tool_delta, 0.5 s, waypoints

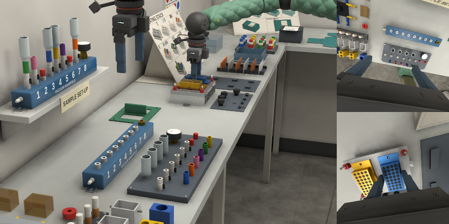R 109 606 2094, 0 100 0, 30 0 95, 49. L -91 349 1339, 0 100 0, 31 0 95, 110. Base. Camera 678, 0 34 94, 100 0 0

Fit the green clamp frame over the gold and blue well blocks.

R509483474 L500500500500500500500
